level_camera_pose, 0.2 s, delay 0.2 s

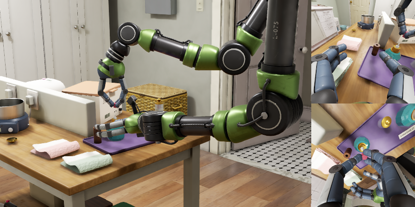R -144 398 1520, 5 100 1, 99 -5 13, 1, tips 0 -10 145, 12 8 146, -12 9 147. L -150 438 1382, -83 24 51, 53 0 85, 77, tips 0 48 145, 12 -46 147, -12 -47 146. Base. Camera 532, 0 26 97, 100 1 0
R464599630505600501599495513001t500500500i500500500m500500500 L463610596417524551553500585077t500500500i500500500m500500500 B500500500

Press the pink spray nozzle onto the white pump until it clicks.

R463600630505600501599495511000t500510495i500492496m500491496 L463610596417524551553500585078
